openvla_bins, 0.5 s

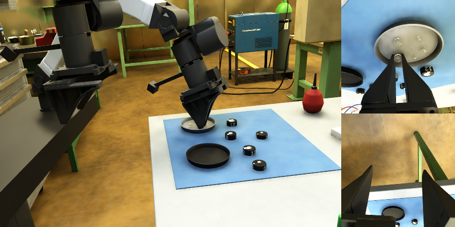R -197 -5 605, 13 93 35, 13 -37 92, 75. L 72 24 737, 42 90 14, 45 -35 82, 11. Camera 312, -7 -93 -36

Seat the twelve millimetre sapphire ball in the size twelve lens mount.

128 128 128 128 128 128 255 151 102 123 119 128 109 27
